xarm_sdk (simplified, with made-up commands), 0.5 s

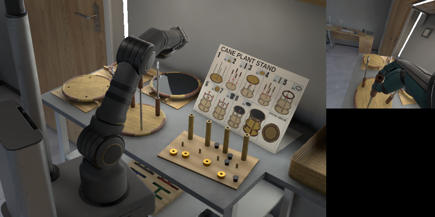R 389 331 278, -46 14 -88, 29 96 0, 14, tips 13 27 105, 17 53 106, 4 54 105. Base. Camera -338 -874 1005, 48 70 -53, 83 -56 1
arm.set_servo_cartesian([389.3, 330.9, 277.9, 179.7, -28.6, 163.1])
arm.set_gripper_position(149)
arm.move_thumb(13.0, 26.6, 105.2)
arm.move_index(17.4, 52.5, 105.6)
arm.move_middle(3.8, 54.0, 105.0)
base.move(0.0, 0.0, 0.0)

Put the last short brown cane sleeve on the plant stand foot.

arm.set_servo_cartesian([388.9, 330.8, 148.8, 179.8, -28.5, 163.1])
arm.set_gripper_position(0)
arm.move_thumb(12.7, 30.3, 104.1)
arm.move_index(18.0, 50.4, 105.3)
arm.move_middle(3.8, 52.6, 104.5)
